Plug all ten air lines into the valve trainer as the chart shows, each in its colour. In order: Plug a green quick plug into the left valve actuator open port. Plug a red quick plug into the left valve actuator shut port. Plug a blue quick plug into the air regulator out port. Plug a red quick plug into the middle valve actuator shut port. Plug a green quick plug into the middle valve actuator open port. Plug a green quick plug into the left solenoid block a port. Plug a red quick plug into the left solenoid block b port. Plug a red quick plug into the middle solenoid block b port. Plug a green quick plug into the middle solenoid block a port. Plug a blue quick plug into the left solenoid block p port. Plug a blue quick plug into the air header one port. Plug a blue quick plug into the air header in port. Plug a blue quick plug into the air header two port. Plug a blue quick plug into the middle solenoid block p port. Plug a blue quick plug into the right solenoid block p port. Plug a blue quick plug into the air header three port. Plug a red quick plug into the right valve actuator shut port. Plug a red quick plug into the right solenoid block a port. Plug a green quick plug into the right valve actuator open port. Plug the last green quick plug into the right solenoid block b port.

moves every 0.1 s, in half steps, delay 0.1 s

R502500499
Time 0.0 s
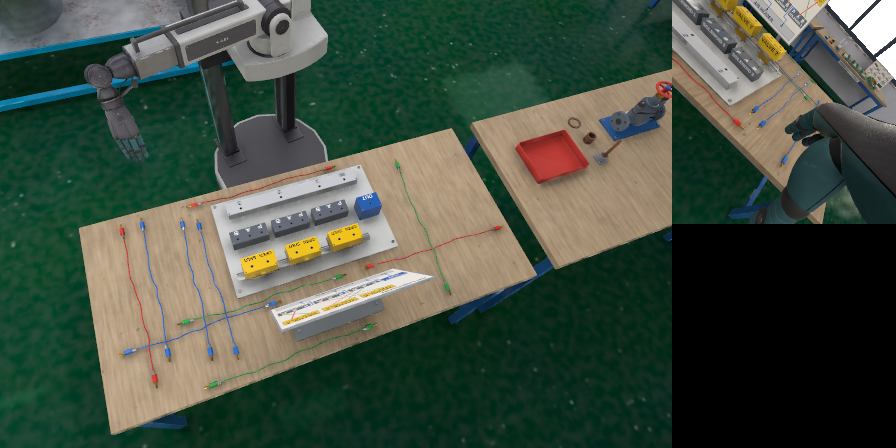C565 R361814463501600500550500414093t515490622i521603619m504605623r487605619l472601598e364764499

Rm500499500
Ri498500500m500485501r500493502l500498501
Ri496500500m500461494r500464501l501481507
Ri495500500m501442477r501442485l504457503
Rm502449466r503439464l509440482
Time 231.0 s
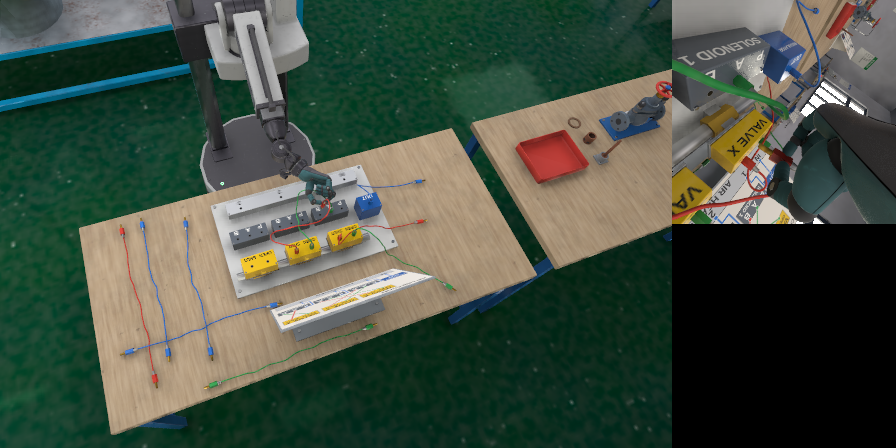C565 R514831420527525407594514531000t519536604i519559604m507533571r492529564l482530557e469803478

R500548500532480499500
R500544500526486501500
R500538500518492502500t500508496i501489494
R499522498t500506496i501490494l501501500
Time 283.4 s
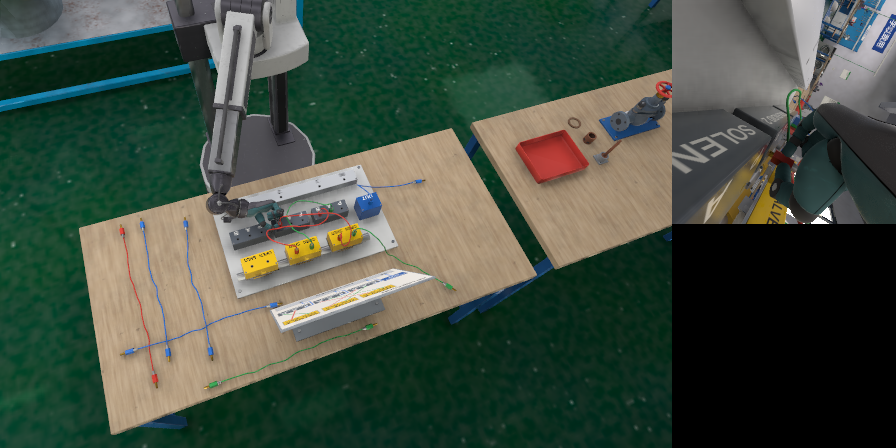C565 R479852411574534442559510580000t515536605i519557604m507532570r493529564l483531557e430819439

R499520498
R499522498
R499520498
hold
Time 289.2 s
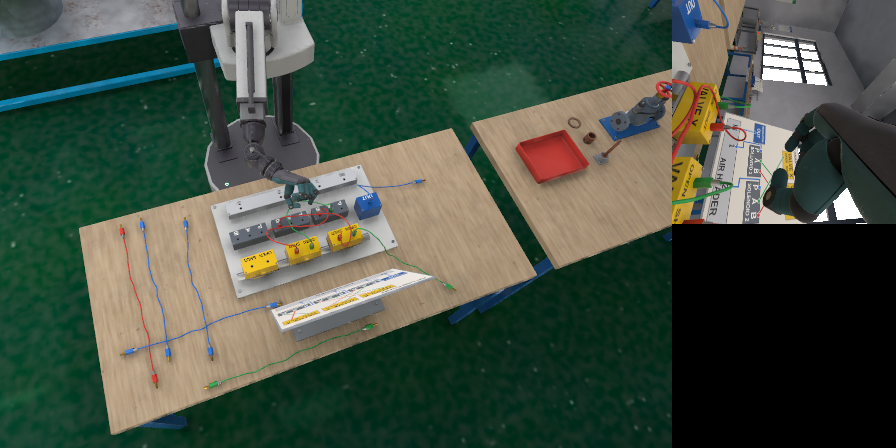C565 R503810406529543415591460511009t517528604i518568605m506536586r491532578l482532570e463791467

B526553500
B528558500
B530560500
B531562500
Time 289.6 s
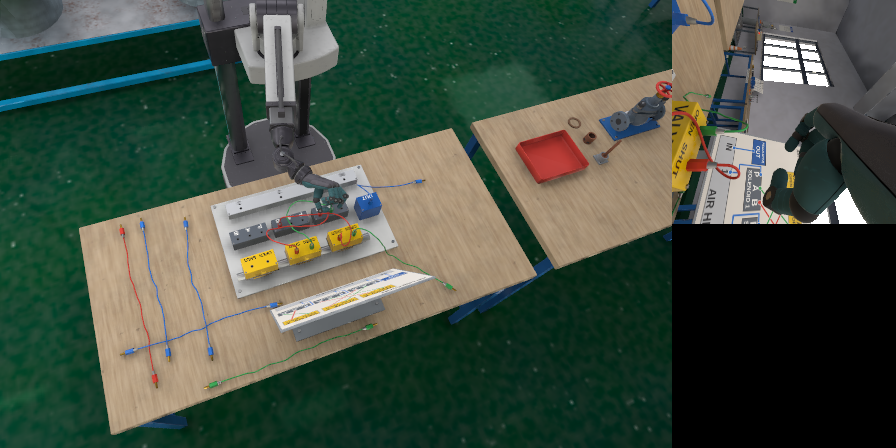C565 R528811404529543415591461511009t517528604i518568605m506536586r491532578l482532570e489791465

B531562499
B530559499
B527554500
B524549500
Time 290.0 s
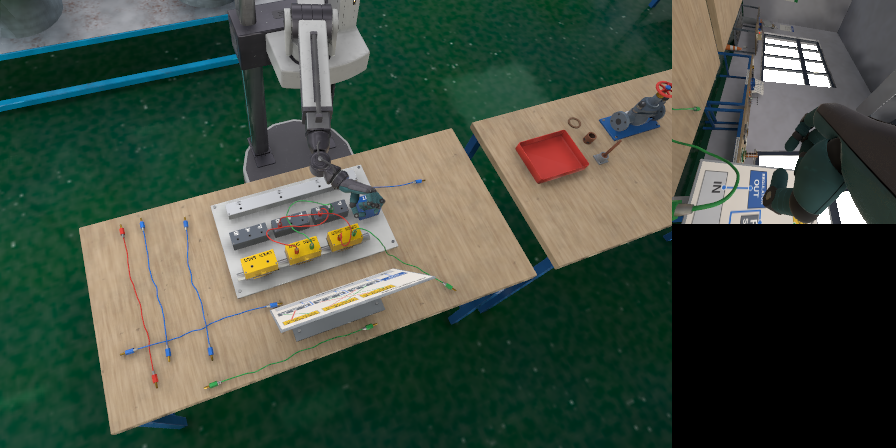C565 R556811401529543414591461511009t517528604i518568605m506536586r491532578l482532570e517791463

B521542500
B517533500
B512523500
R496498499500500500500 B506513500
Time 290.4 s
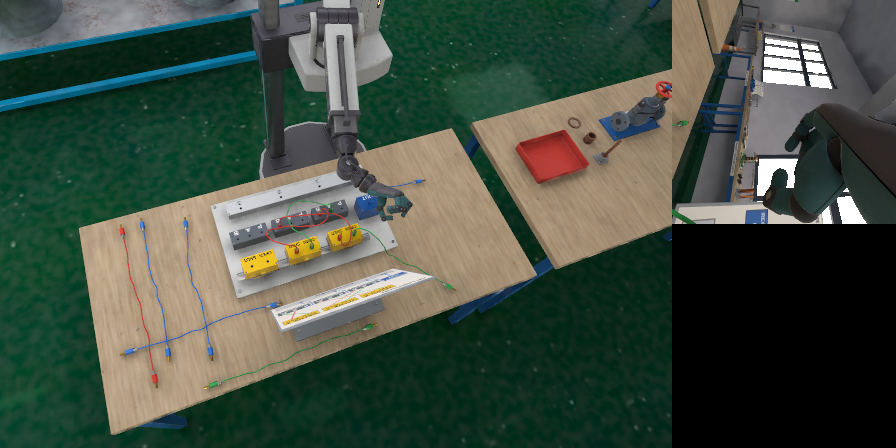C565 R574811399528543414591461511009t517528604i518568605m506536586r491532578l482532570e533791461

hold
hold
hold
hold
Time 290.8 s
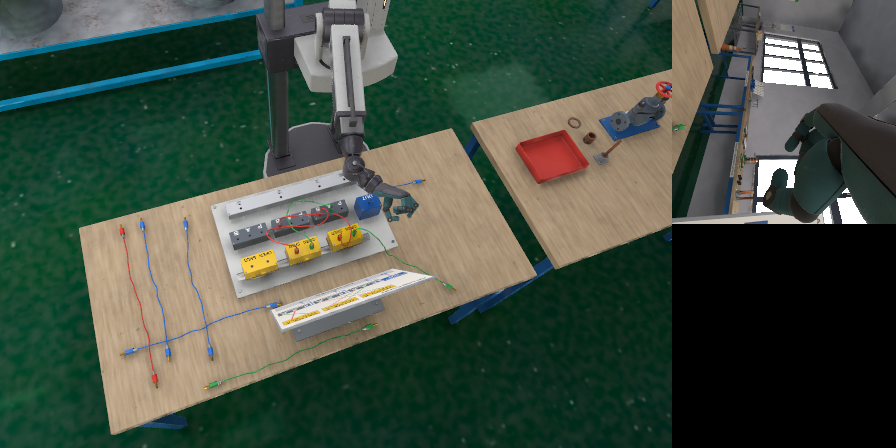C565 R576810399528543414591461511009t517528604i518568605m506536586r491532578l482532570e534791461

R514498491509508490500
R524496483519518481500
R533496480523524475500
R537498478525526470500
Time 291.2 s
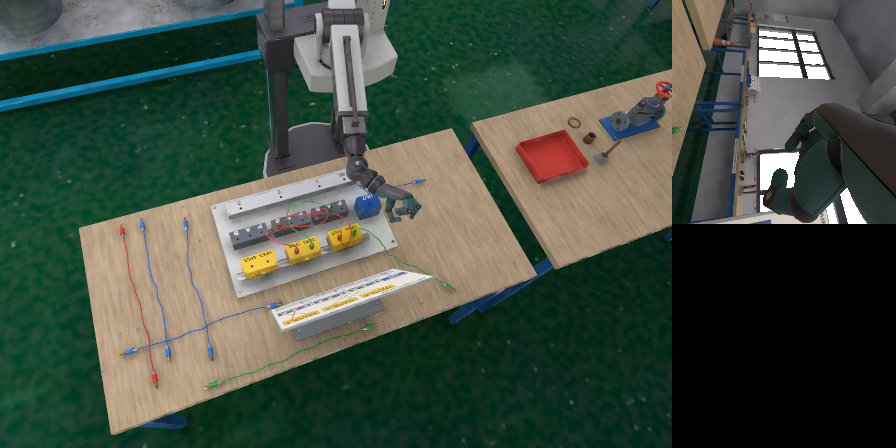C565 R579810397526548416588452500009t517528604i518568605m506536586r491532578l482532570e539791461

R537502478527526469500
R536506476527526469500
R536508476527526469500
R536512476527526469500
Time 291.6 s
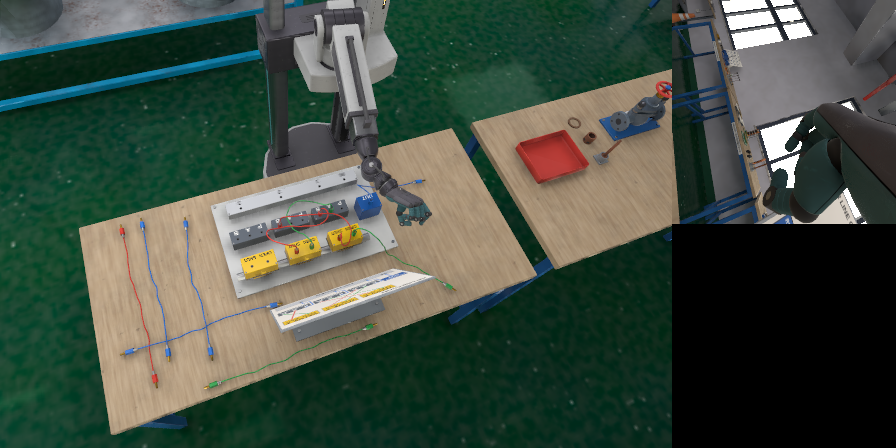C565 R587811393522558422573437474009t517528604i518568605m506536586r491532578l482532570e550792460

R534516477530526470500
R534520475530526470500
R534522475528528471500
R534526475528528471500
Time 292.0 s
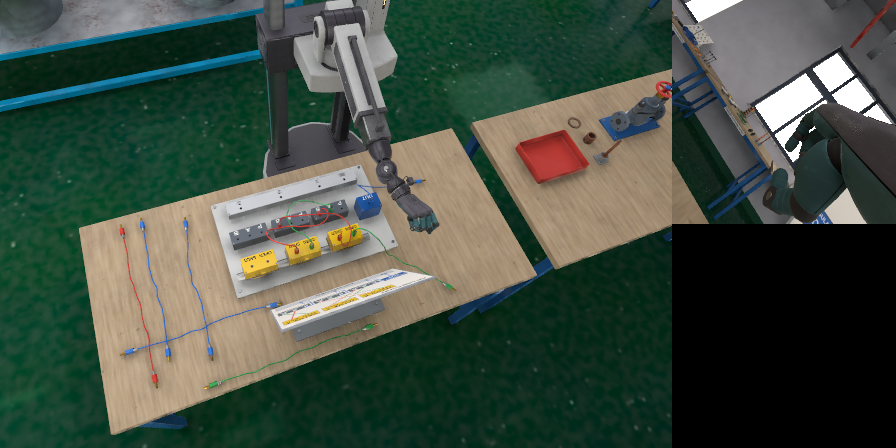C565 R594815388523569431551431448009t517528604i518568605m506536586r491532578l482532570e560793458

R534528475530526470500
R534532475530526472500
R534534475528528473500
R532538476529528475500
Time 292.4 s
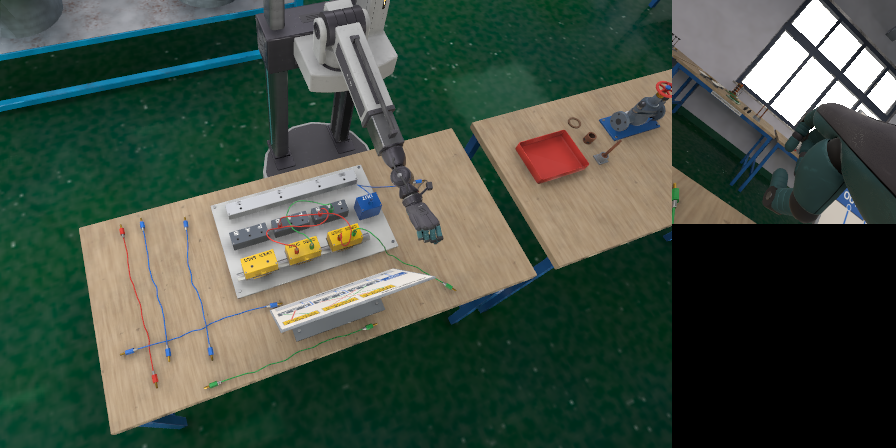C565 R601822384526577442524437426009t517528604i518568605m506536586r491532578l482532570e571795454

R534542475529528475500
R534548475529528475500
R534552475530530477500
R531556474530532477500
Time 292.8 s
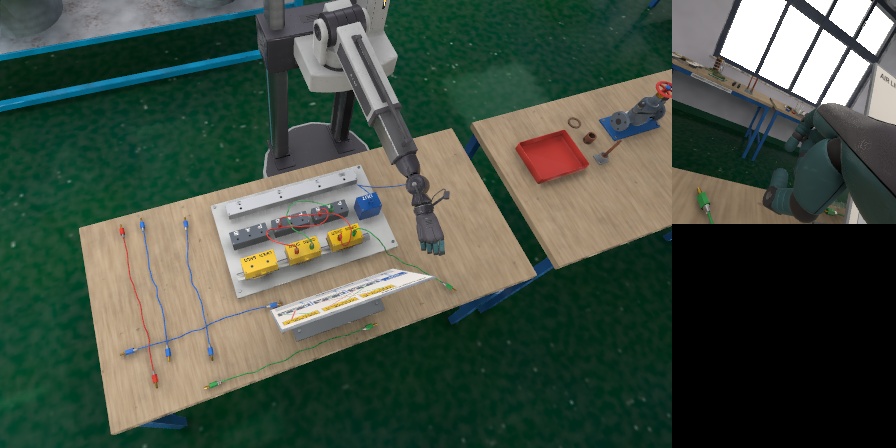C565 R609832379530583453496452413009t517528604i518568605m506536586r491532578l482532570e583799447

R531558474529532479500
R531564474529532481500
R534570475529532481500
R531576474530532483500
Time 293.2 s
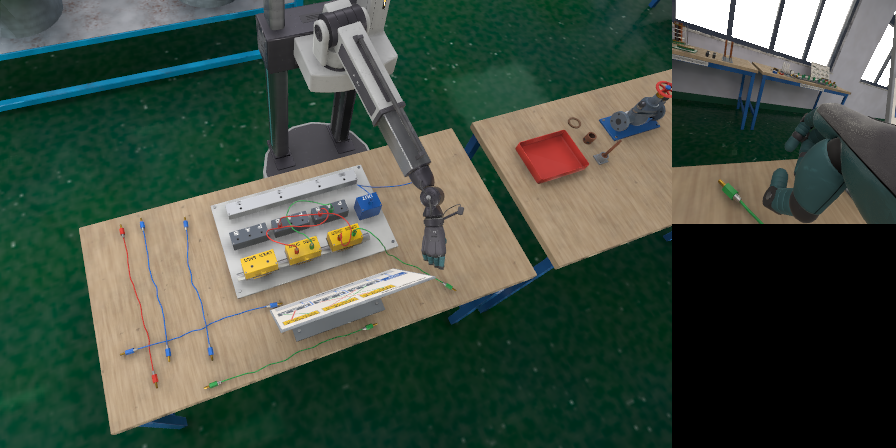C565 R616845374534587463468474409009t517528604i518568605m506536586r491532578l482532570e595805439

R526576478527530486500
R521570482522524490500
R512556487515516495500
R505542490510510498500
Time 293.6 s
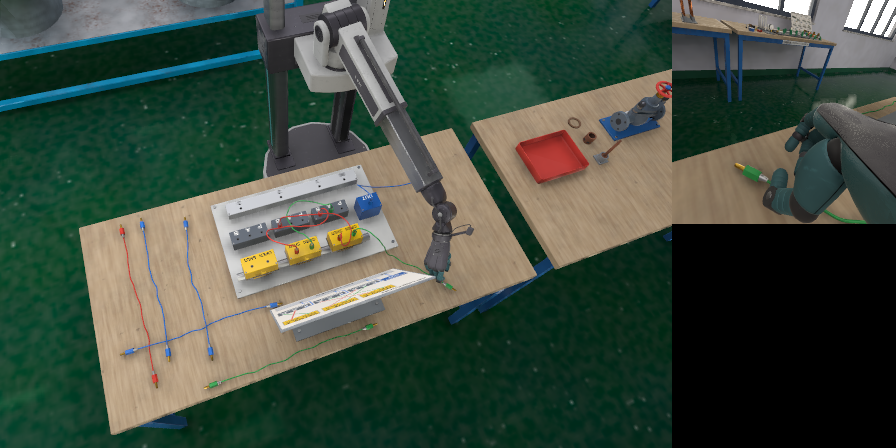C565 R621860370536589471449493414009t517528604i518568605m506536586r491532578l482532570e604813430

R502524495506504500500
hold
hold
hold
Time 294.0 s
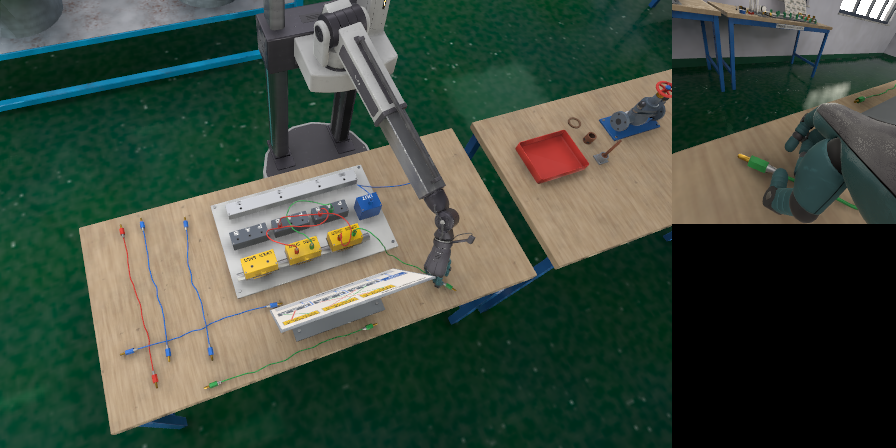C565 R622865370535590474446497416009t517528604i518568605m506536586r491532578l482532570e605815429

hold
hold
R497500499
hold
R497500499
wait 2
R508512493504500499500t500503500i500497500
R517526488507500495500t500503499i500497499
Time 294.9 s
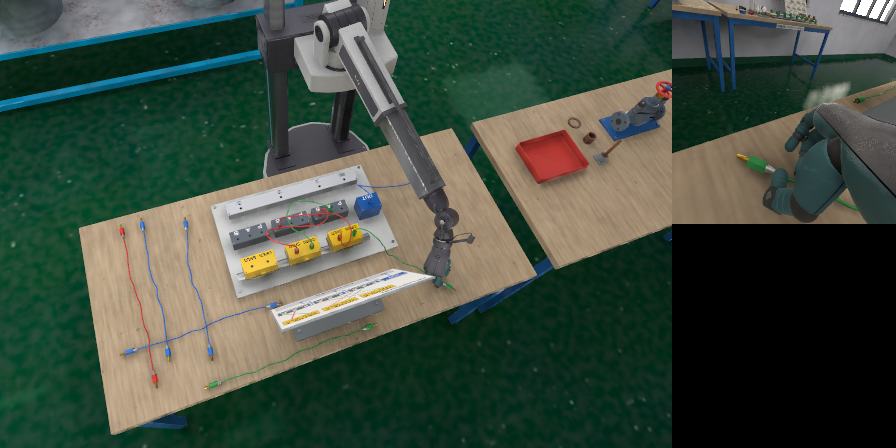C565 R622866369536590475446497416009t517528604i518567605m506536586r491532578l482532570e605815428

R517532489t501509497i501491496m500499497r500499497l501500498
R509530495t500501500i500498500m500500501r500500499l501500500
R503524497t500502500i500496499m500499500
R499518498t501507497i502492496m500499497r500499496l501500498
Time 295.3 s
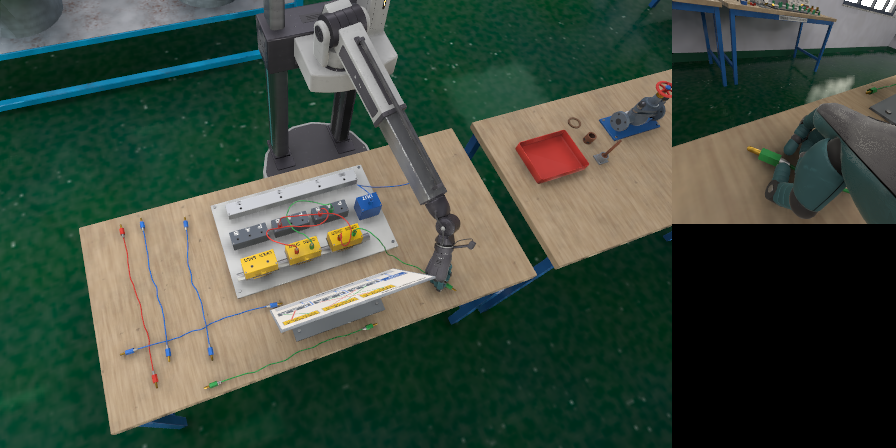C565 R625872368537590476446500416001t518533603i518562604m506536586r492531577l482532570e607820425

Rt500499501i500502501m500500501r500500501l500500501
Rm500501502
Rt499495502i498506503
R500502500
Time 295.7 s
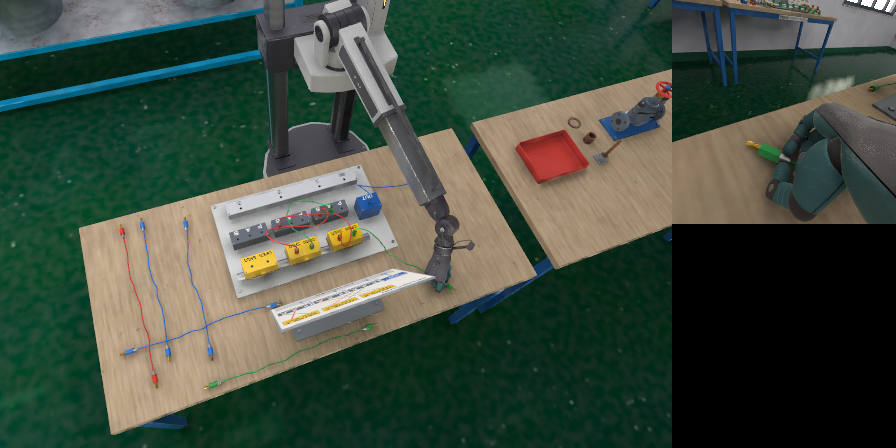C565 R625873368537590476446500416001t518533604i519562604m506536587r492531578l482532570e607821425

Rt499497501
Rt500501500i500499500
Rt500504501i501496500
Rt500504500
Rt500504500i501496499
Ri500495499
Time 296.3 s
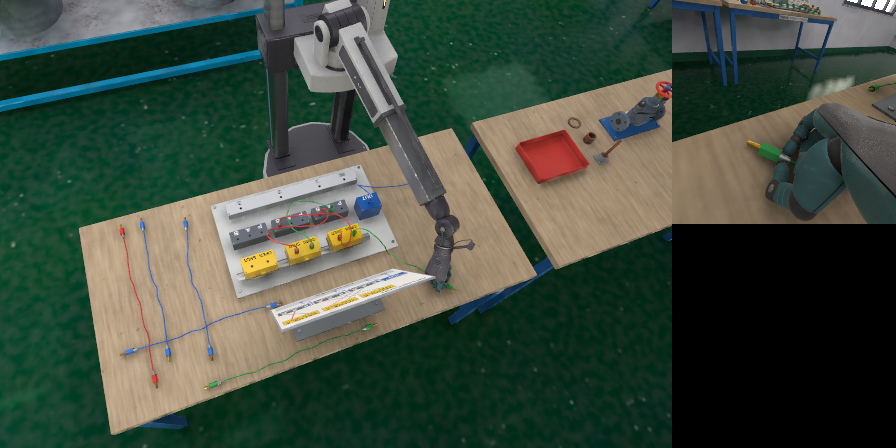C565 R625873368537590476446500416000t518535604i519560604m506536587r492531578l482532570e607821426

Ri500495499
Ri500499500
Rt500501499i501498498m500500499r500500498l501500499
Rt500505497i501495496m500498496r500499496l501500497
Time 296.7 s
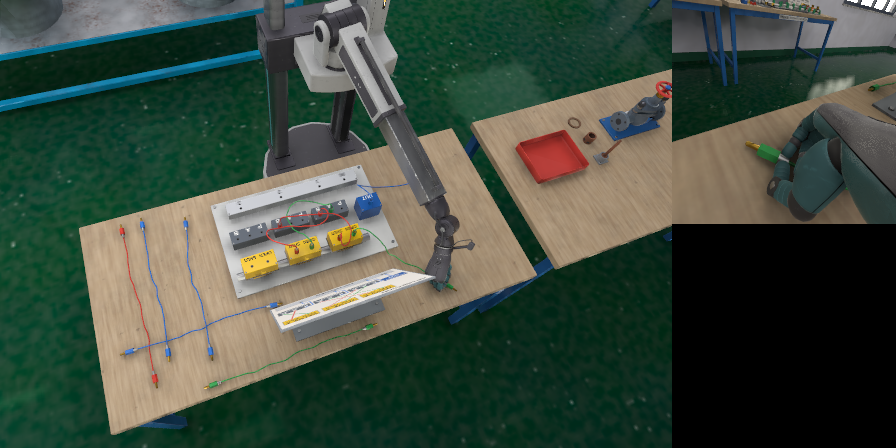C565 R625873368537590476446500416000t518537604i519557604m506536587r492531578l482532570e607821426

Rt500507496i501492495l502499496
R499500498t500505497i501494496m500498496r500499496l502499496
R497494499t500504499i501495498m500498496r500499496l502500496
R497486499t500503499i501496498m500498496r500499496l501499496
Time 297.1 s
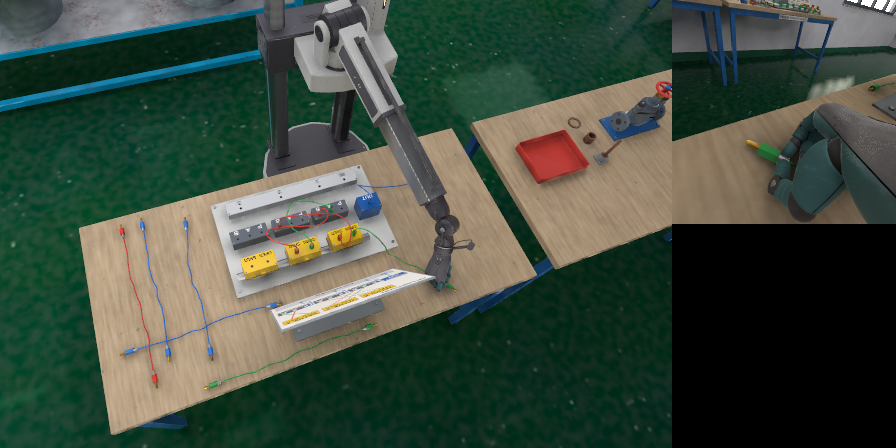C565 R625873368537590476446500416000t518538603i519556603m507534582r492530574l483531566e607821426

R497478499m500499496r500499496l501499496
R497472499t500504498m500499496r500499496l501500497
R496466501m500499496r500499496
R494464502m500499496r500499496l500501498
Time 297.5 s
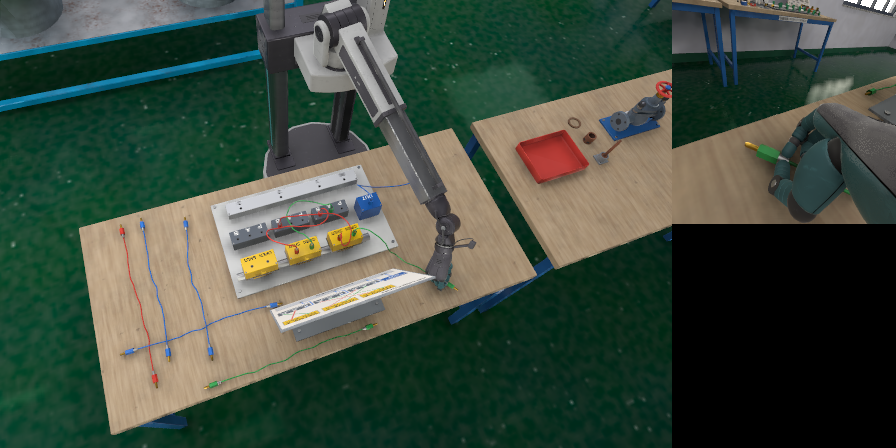C565 R624868368537590476446500416000t518538604i520556603m507533577r492529570l484530561e607816426

R494476502
hold
Rm500501498r500500497
hold
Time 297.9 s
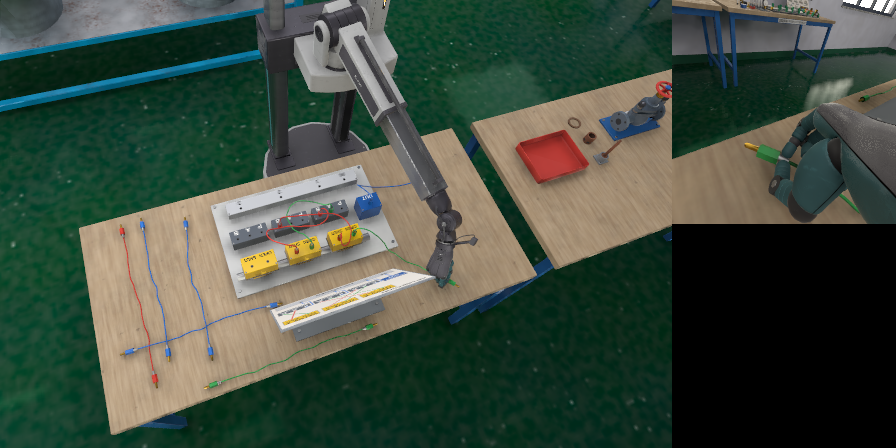C565 R624864368537590476446500416000t518538604i520556603m507532573r492528567l483531559e606813426

R499494498
R499476498497500499500
R497454499495500498500
R491430503494500496500
R482414509492502495500
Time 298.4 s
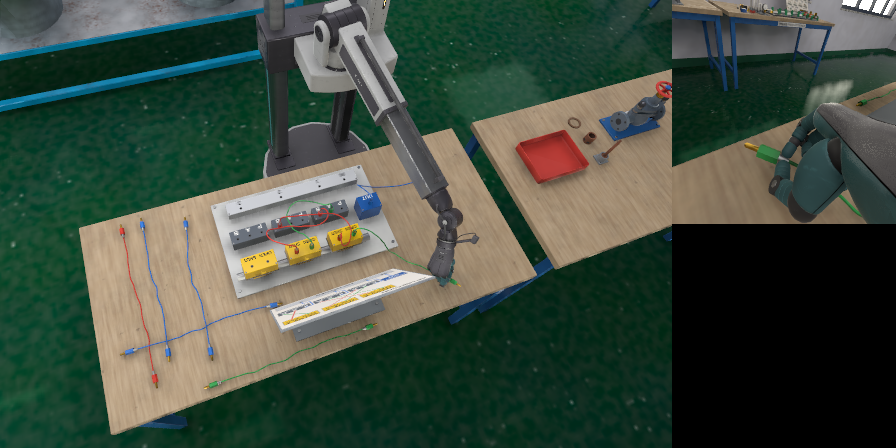C565 R624858368538589474446499416000t518538604i520556603m507533573r492528566l483531559e605807428

R471404519490502495500
R461402527490502495500i500495497r499501498
R452404532490502495500t500505497i501494497m500500499l501500500
R446410532490502495500t500506496i501493496m500500498r500500497l501500499
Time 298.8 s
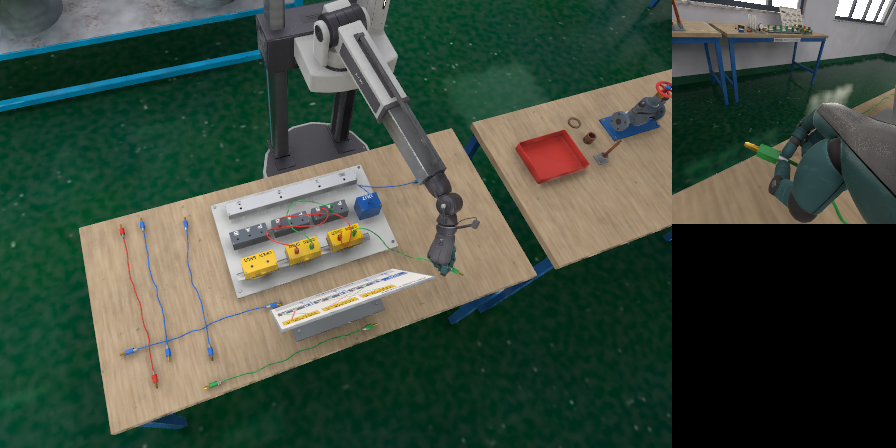C565 R617837373541585468445495417000t518538604i519556603m507533573r492529566l483531558e597791437

R438414529487500498500t501507496r500500497
R432416518484498502500t501508495i502492495
R425420510481496505500t501509495i502491495m500500499
R422424502478494510500
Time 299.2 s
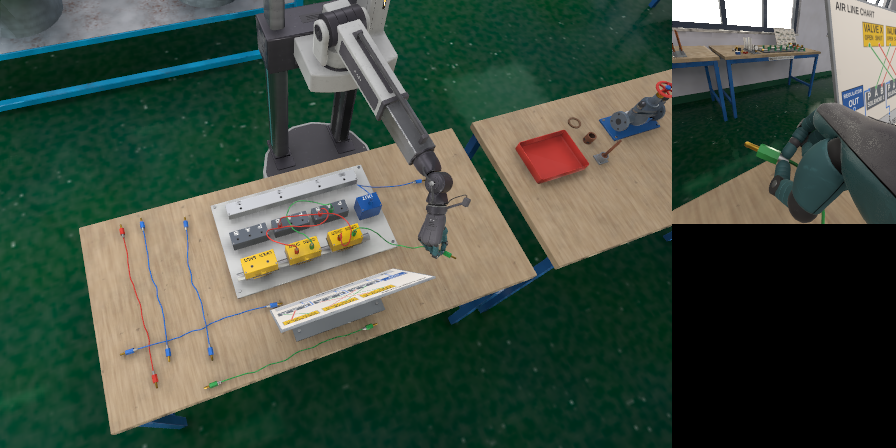C565 R604819378541581459446486417000t518538604i521555603m507533571r492529565l483531557e584780446

R418426498475492513500t501510494i500492495
R417430494474492516500
R414432493473492520500
R413434493474490522500
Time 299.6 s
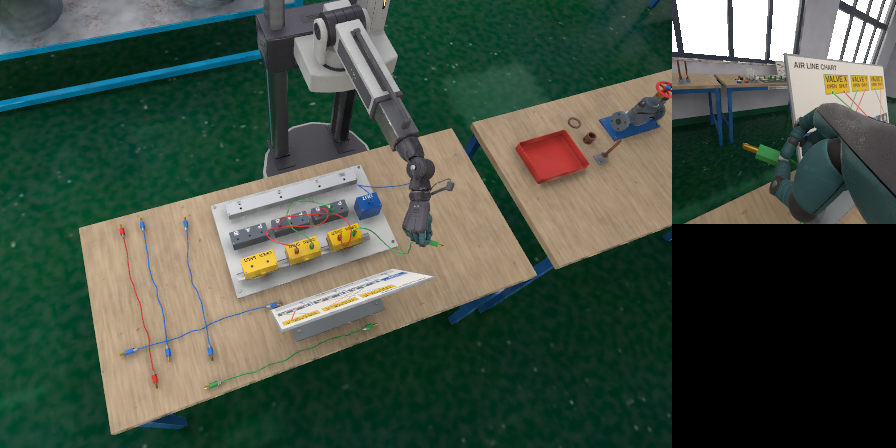C565 R587803377536577448453467418000t517538605i522554603m507533570r492529565l483531557e569773451

R411436494473490527500
R409440496472490529500
R408442499472490534500
R407444502471490538500
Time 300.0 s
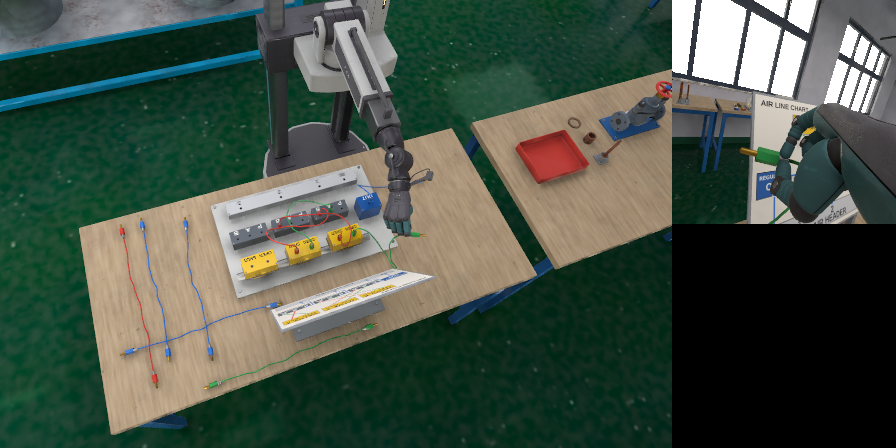C565 R568790377525573436468444424000t516538605i522553602m507533570r492529565l483531557e553769455

R407448506470490541500
R405454509471490544500
R409460512475490547500
R412464515475490549500
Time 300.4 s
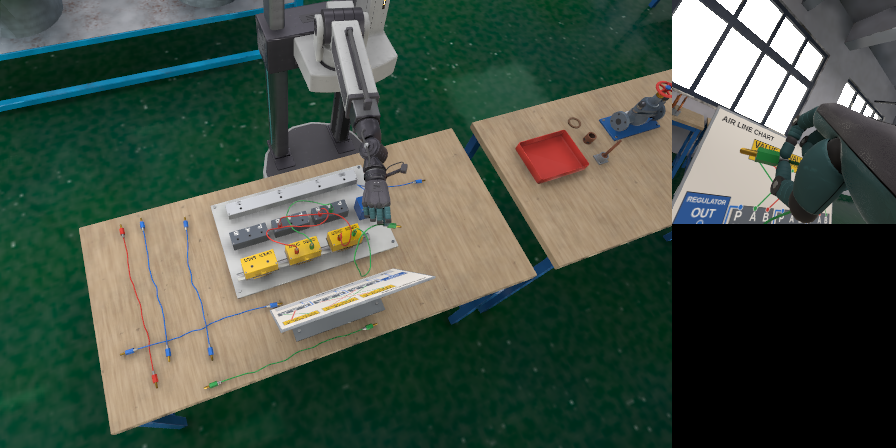C565 R549779379510564424494424435000t516538605i522553602m507533570r492529565l483531557e537768460

R416470515478490551500
R421476516480490550500
R426484514482490551500
R433492514484490550500
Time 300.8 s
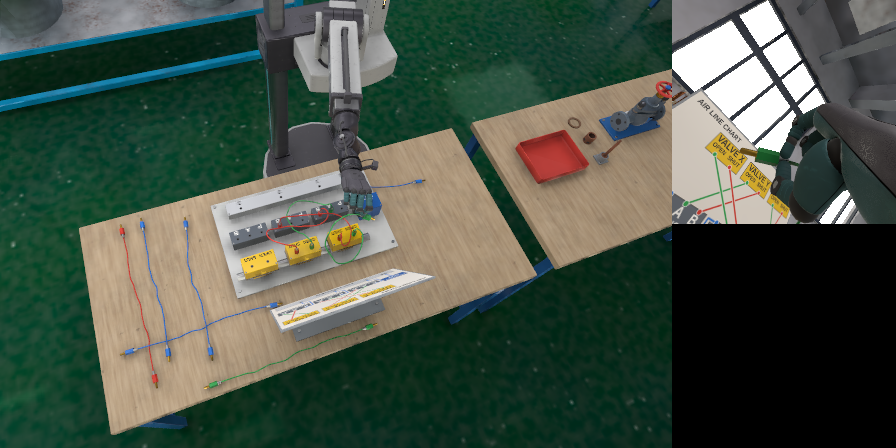C565 R531773382494552415528419448000t516538605i522553602m507533570r492529565l483531557e522768464

R437502514485490552500
R440510517487488552500
R442520521490486550500
R444530522493486551500
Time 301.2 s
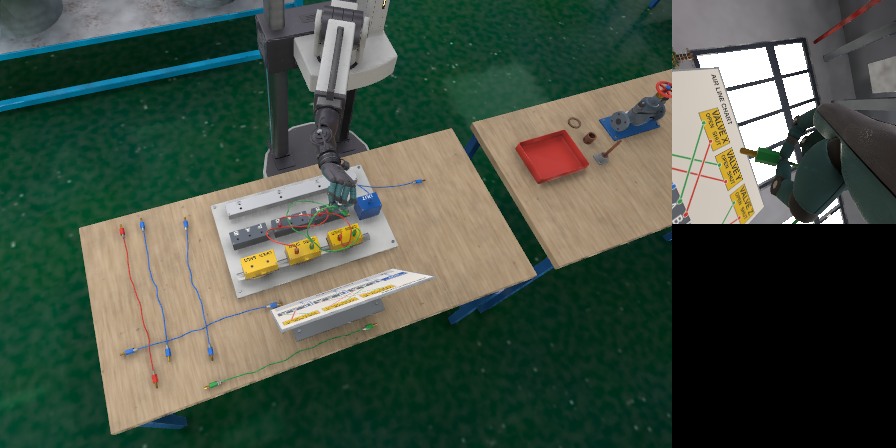C565 R518772386484539409561432460000t516538605i522553602m507533570r492529565l483531557e508769467

R446538526494484553500
R449546529496482553500
R451558535499480549500
R455570540501478549500
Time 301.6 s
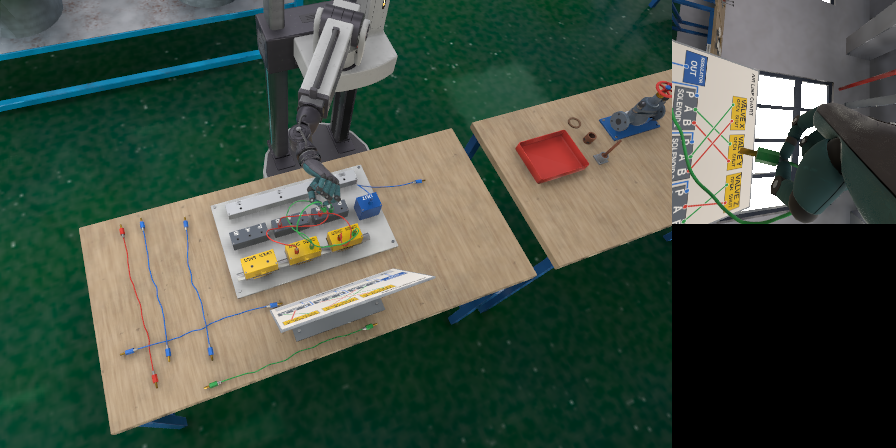C565 R506781393483528406587459472000t516538605i522553602m507533570r492529565l483531557e495774471

R459580545504474545500
R463588550507474542500
R468592552508474535500
R473594554510476528500
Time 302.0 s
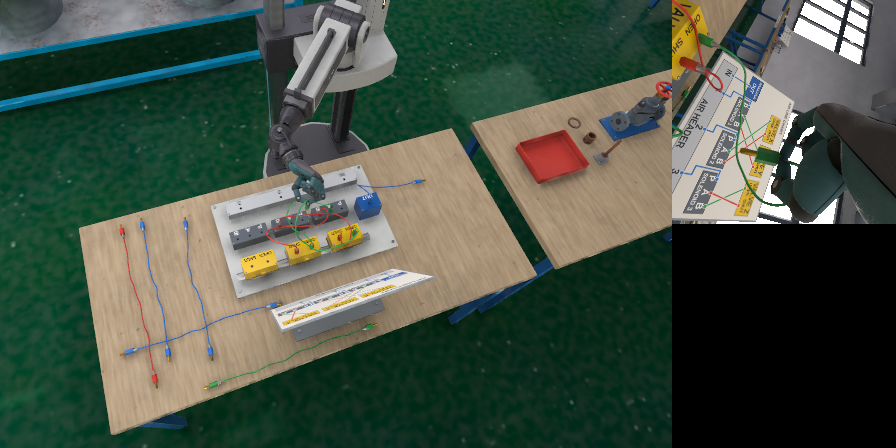C565 R498797403492525404599490489000t516538605i522553602m507533570r492529565l483531557e484782476

R475594554512480521500
R476594551514484514500
R473594537517492505500
R470596522518500496500
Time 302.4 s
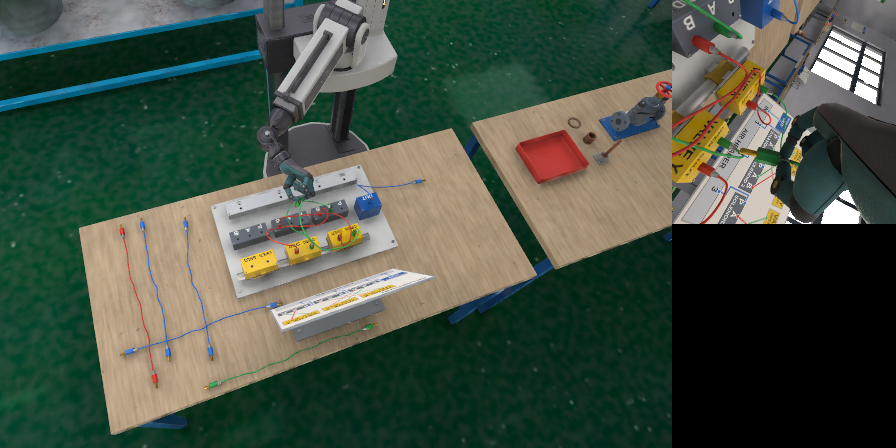C565 R493817415501531405600503502000t516538605i522553602m507533570r492529565l483531557e477792481

R470590498517504494500
R476578481513504495500
R486562473511502496500
R494546477508500497500
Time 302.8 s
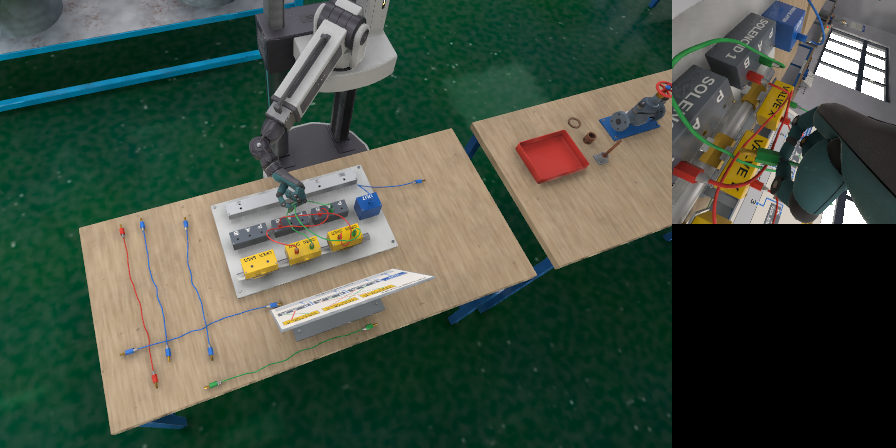C565 R487835414501540408600499501000t516538605i522553602m507533570r492529565l483531557e472804477

R498522488
R501508496502500499500t502508496i499495497
Rt502505497i499497498
Rm500500501l500500501
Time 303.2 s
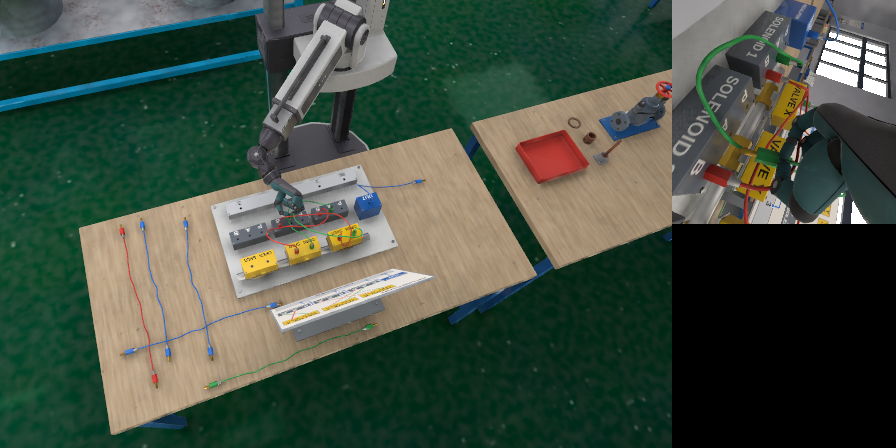C565 R487839412502542409600498501000t516538605i521553602m507533570r492529565l483531557e471807475

Rm500500502l500500502
Ri500496498r500501499
R503500497
hold
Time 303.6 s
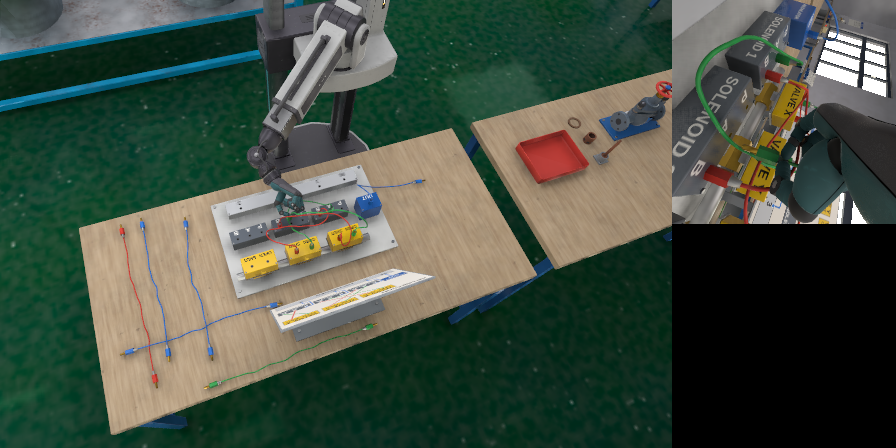C565 R487839412502542409600498501000t517538605i520554602m507533572r492529565l483531558e471806475

hold
R502500499
hold
hold
